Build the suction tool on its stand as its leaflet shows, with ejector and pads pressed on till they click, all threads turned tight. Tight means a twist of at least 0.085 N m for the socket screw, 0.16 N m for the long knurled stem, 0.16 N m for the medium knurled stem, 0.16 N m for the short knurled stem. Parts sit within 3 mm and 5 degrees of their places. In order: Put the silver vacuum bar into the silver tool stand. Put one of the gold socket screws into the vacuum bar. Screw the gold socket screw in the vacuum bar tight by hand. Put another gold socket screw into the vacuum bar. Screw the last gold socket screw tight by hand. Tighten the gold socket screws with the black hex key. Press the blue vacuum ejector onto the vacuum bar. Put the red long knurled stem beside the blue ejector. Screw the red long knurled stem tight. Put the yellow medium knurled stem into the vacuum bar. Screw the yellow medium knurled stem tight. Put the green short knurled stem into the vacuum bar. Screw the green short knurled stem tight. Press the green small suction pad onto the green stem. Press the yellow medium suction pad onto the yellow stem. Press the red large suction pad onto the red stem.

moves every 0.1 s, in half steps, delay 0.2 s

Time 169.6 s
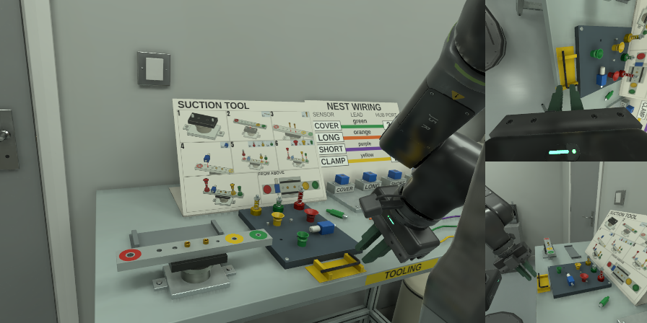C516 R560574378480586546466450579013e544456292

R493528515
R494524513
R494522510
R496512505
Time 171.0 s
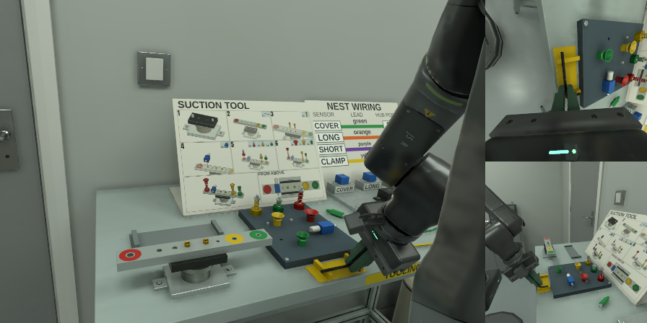C516 R558584383480586546466450579005e546459304

hold
R498486499
R494472498497496497500
R475460489484474491500
R453454478470452482500
R431452469462434470500
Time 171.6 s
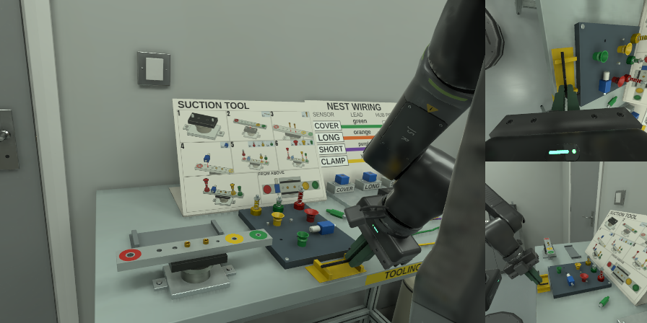C516 R557580383480588544462452579004e545458301

R418454463460424460500
R412458464464420453500
R414460465469420450500
R413462469478420446500
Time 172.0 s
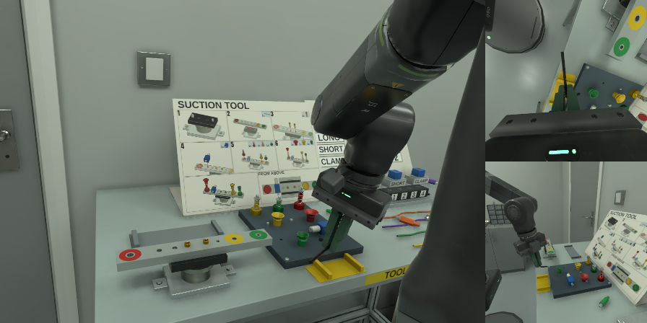C516 R542571377490599509420486558004e541457297

R413464472486420443500
R410468475496420444500
R409470480504420443500
R408472484514420444500
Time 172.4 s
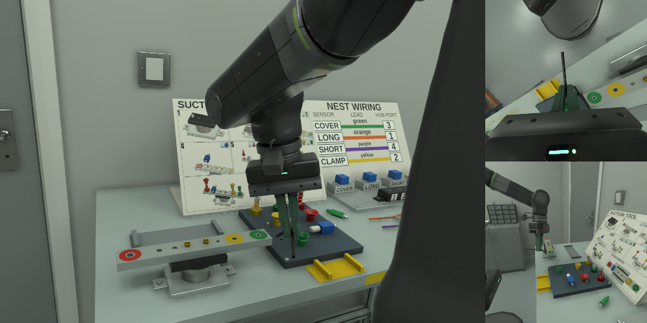C516 R523562371530595500405530503004e532458297

R403474487522420447500
R399482489529420451500
R400492490534422458500
R423510494533434468500
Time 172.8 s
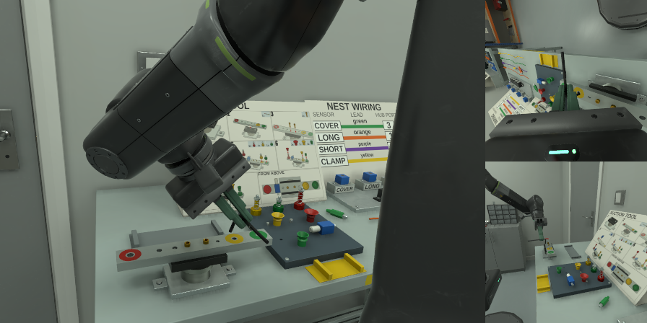C516 R502556368556574537437567460004e523459294

R450524499527452478500
R477522502513474491500
R494510500504490498500
hold
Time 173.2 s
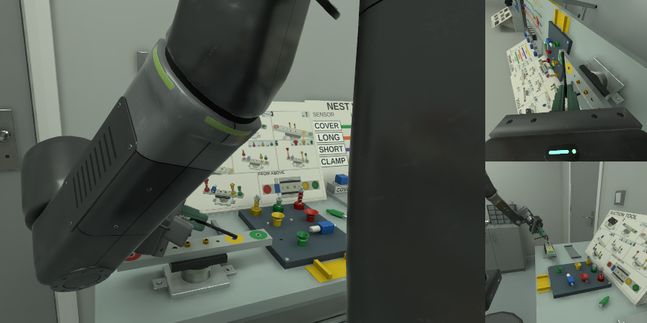C516 R487559367546550573473587458004e512461293

hold
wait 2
R504500501
R506500500
hold
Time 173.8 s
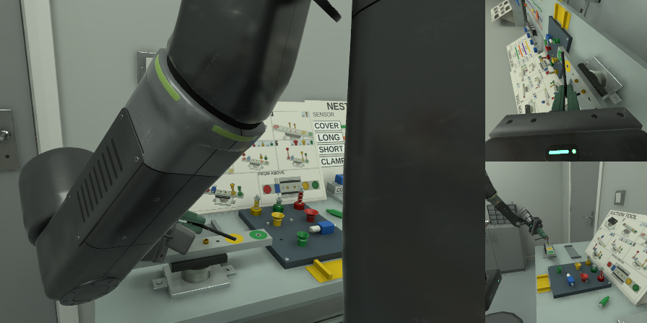C516 R487559367545550574474587458004e511461293

hold
hold
R500502500
R500504500
R500504500
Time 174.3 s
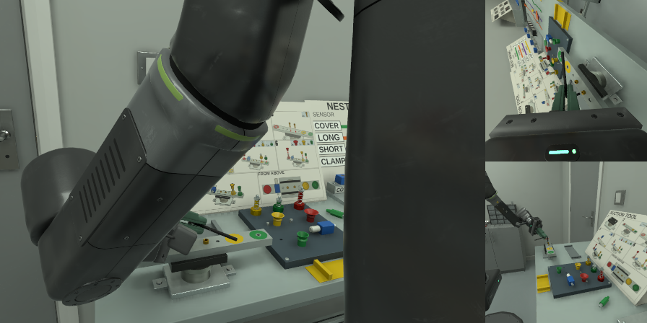C516 R487559367545550574474587458004e511461293

R501504498
R501506498
R501506498
R503506500
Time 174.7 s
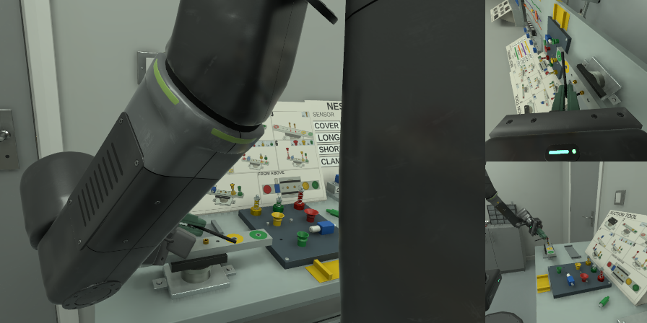C516 R487560367545550574474587458004e510461293

R503506500
hold
hold
R503502500
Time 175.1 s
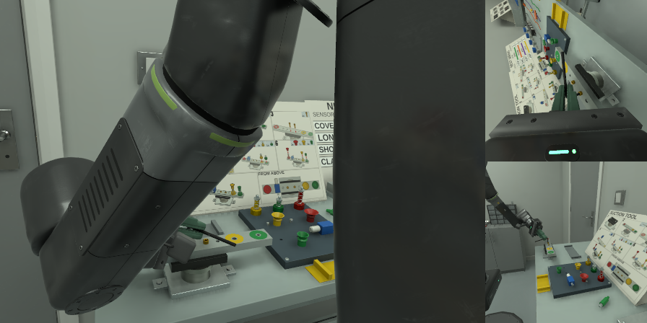C516 R487562367545549575474587458004e509462294

hold
R501500498498502499500
R501500498498514499500
R501500496500528500500
R500500494500534500500
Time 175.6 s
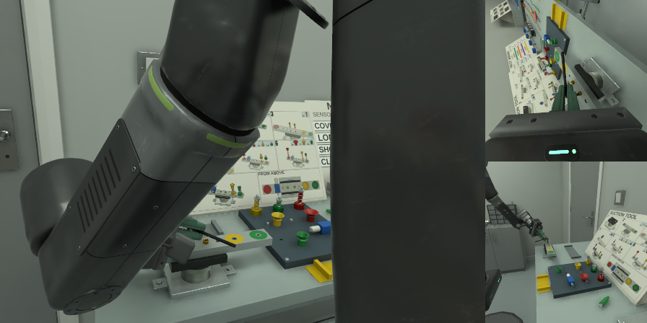C516 R487562367546550574474587458004e509462294

R498498493500534500500
R498500493500534500500
R498500493502534501500
R498500493502534501500
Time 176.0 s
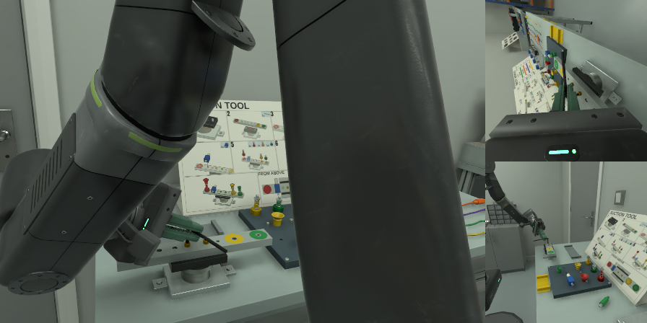C516 R487562366563550560465587465004e502465297

R497500495500532503500
R498500496500522503500
hold
hold
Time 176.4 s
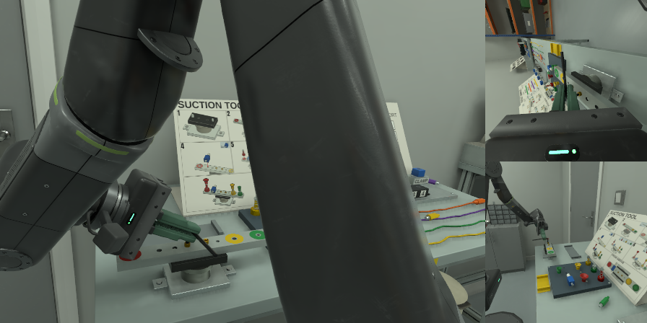C516 R486562365575550544458587473004e495469301

R503500500502488501500
R504500501502478501500
R503500503502482501500
hold
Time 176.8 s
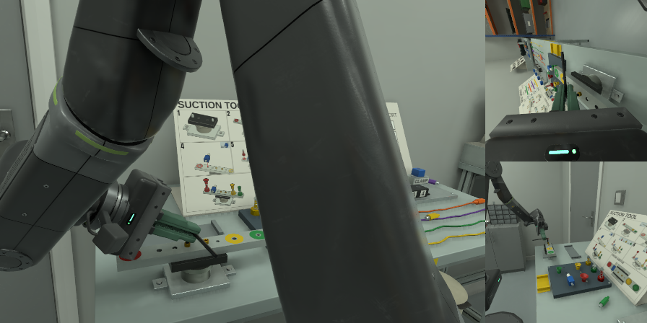C516 R486562365573549548459587472004e495469301

R500498500
hold
hold
R500490500
R504480501
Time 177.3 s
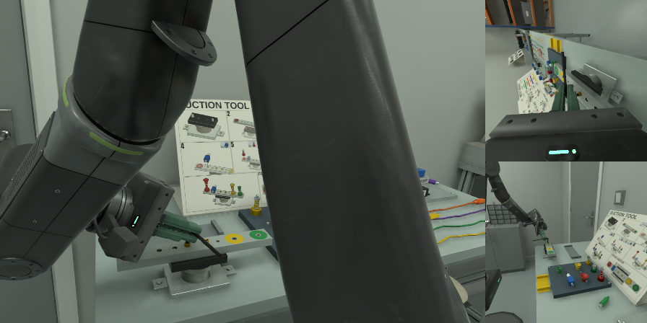C516 R486562365570549552461587470004e497467299

R518478507500496503500
R535482514500494500500
R542496515500494500500
R536508513500494500500
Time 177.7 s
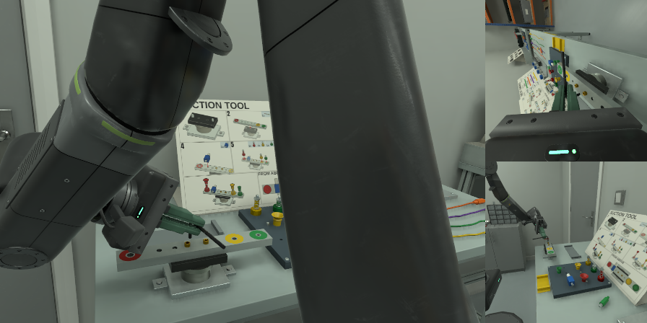C516 R488559366569550553460587470004e500466299

R522508508
hold
hold
hold
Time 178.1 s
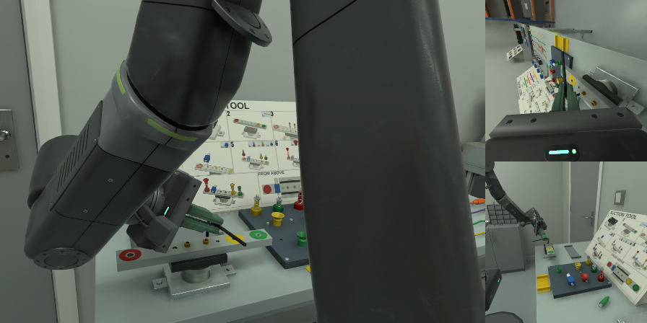C516 R494560369567550555462587468004e505464299

hold
R500500497
R498502499
R498504499
R501506498
R503506500
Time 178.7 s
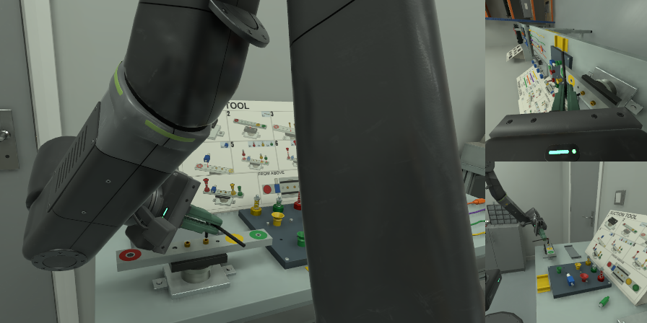C516 R494560368567550555462587468004e504464299

R503506500
R503506500
R501506498
hold
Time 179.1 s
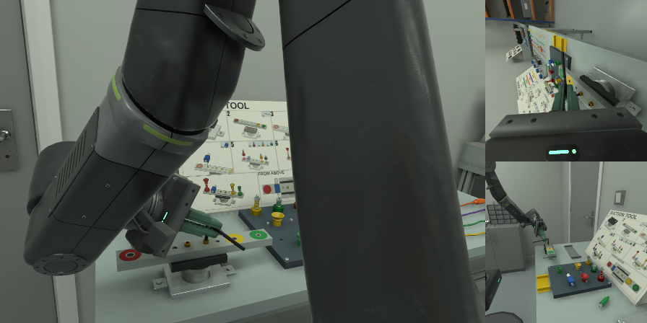C516 R494561368567550555462587468004e503465300

hold
hold
R500500497499514502500
R498500496499528502500
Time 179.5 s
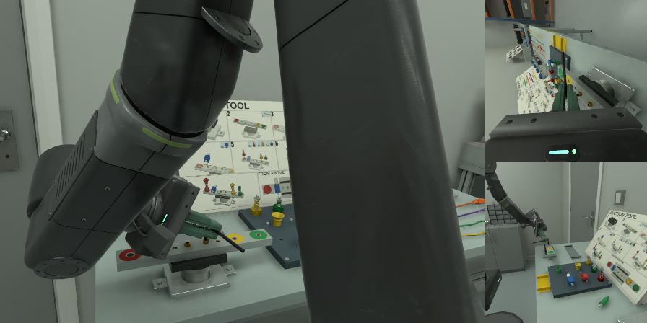C516 R494562368567549555462587469004e503465300

R497500495500534500500
R497498495500534500500
R497500495500534500500
R497500495500534500500
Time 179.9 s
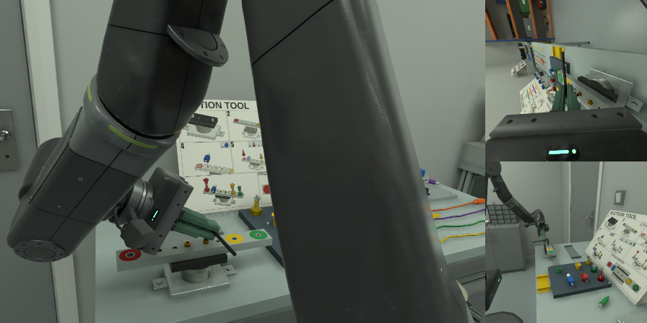C516 R493562368577550541456587477004e499468303

R495500496502536501500
R495500496502534501500
R497500497502522501500
hold
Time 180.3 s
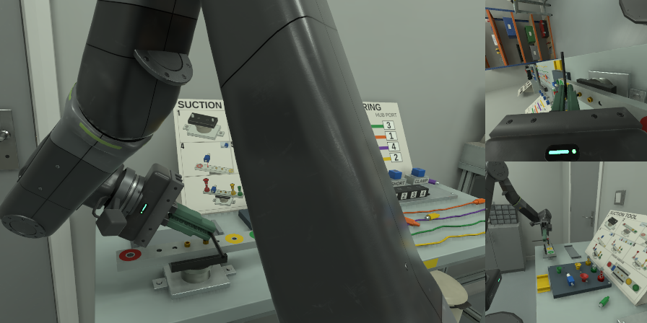C516 R492562367584549521452587487004e493472308

hold
R503500500503488503500
R504500501503478503500
R504500501502482504500
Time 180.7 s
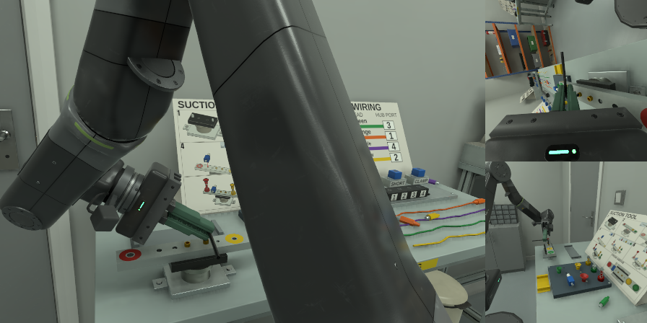C516 R492562367586549517452587489004e492473311

R502498501499492502500
hold
hold
R500488500
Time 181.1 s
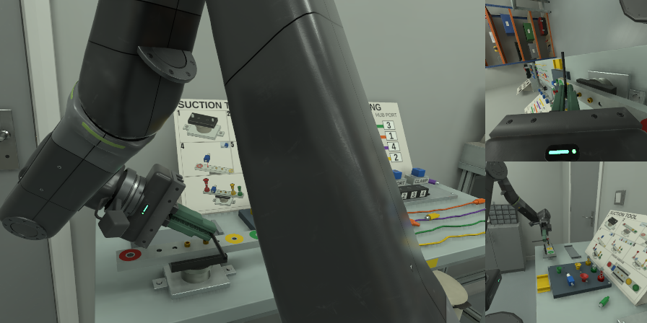C516 R492562367583550525453587485004e494471308

R506476500502502504500
R526472501496516517500
R554478502490532533500
R577490506489546546500
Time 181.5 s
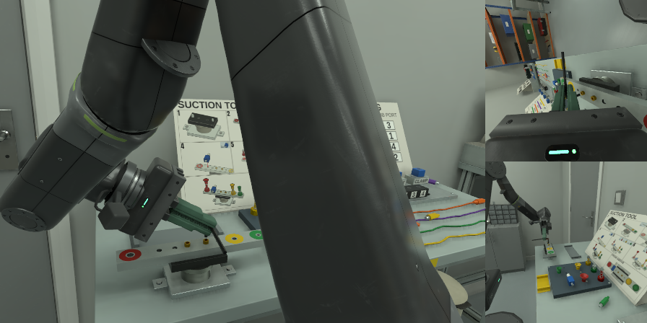C516 R493559367582552524450586486004e496470307

R590504509491552553500
R593514512496554557500
R590518515501556559500
R589520516508556558500
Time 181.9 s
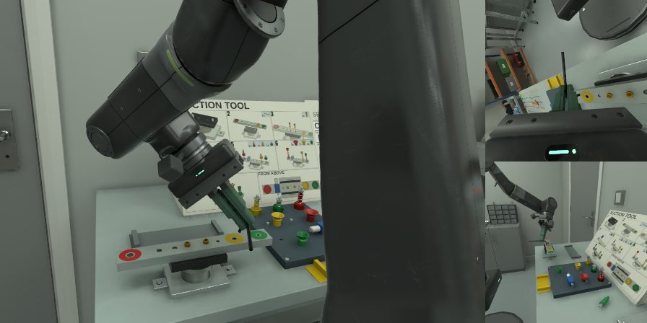C516 R509559368562578494422562503004e512464307

R586522519514554557500
R587524522521554555500
R586526526526554552500
R586530529532554549500
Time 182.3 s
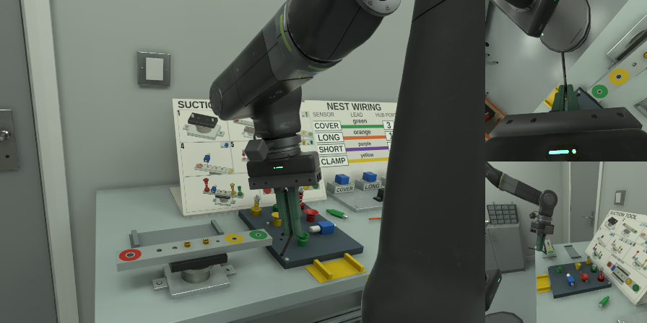C516 R528564372517597484412522541004e530459304

R586532529536556544500
R584538531540556540500
R579544531544552535500
R558546524537544527500
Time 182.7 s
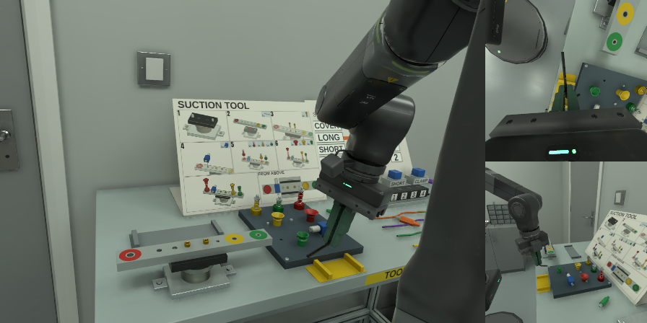C516 R547570378480597509436479574004e541458300

R535542514530532518500
R513536506516518509500
R503528500
R498518499
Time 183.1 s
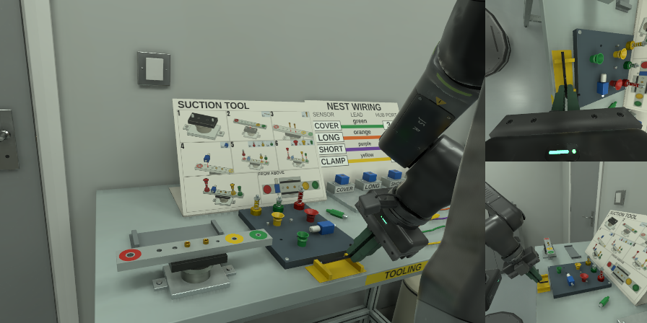C516 R558580383470586541465450579004e547459303

R498512499
R498506499
hold
hold
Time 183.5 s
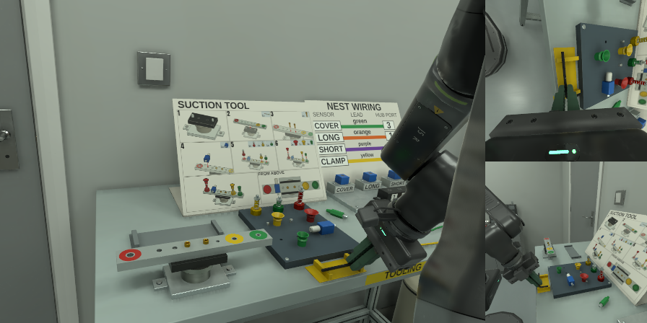C516 R558584383470586542466450579004e549459307

hold
hold
R497498497
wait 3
R498500499500500500510
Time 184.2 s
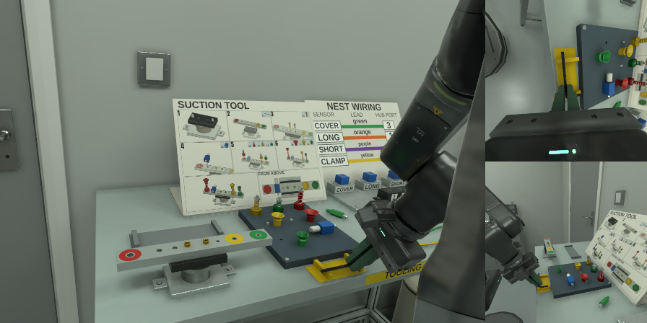C516 R558584383470586541466450579004e549459307

R498500499500500500509
hold
hold
hold
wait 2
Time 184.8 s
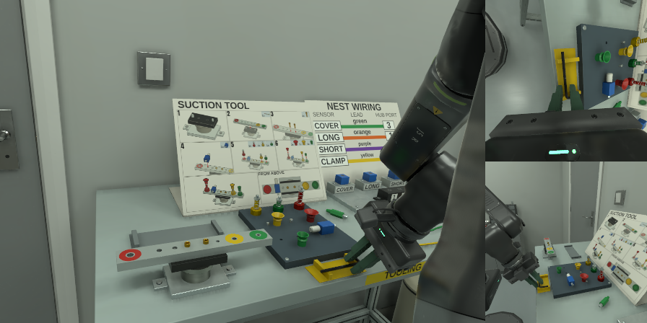C516 R558584383470586541466450580013e549459307

hold
R506478490500500500524
R512458484498500499500
R509450502491500492500
R498458533479500484500
R484474571470500477500
R474490594467500474500
